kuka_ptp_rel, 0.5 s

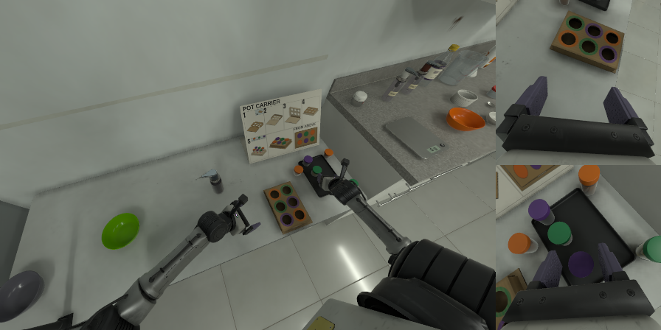R joints -35 29 23 114 5 -53 -132, 290 -566 69, 52 -48 -71, -69 -73 0, 62. L joints 45 13 -84 95 65 -41 156, 370 -163 110, -8 -76 -64, -99 10 0, 94. Torso joints 403. Base. Camera 215 -42 788, 42 -32 -85, -61 -79 0

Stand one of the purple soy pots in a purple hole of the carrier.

R: PTP_REL {A1 0.57, A2 -0.11, A3 -0.69, A4 -1.70, A5 -0.57, A6 1.27, A7 0.25}
R: GRIP(36.9)
L: PTP_REL {A1 0.03, A2 -0.01, A3 0.01, A4 -0.03, A5 0.05, A6 0.00, A7 -0.04}
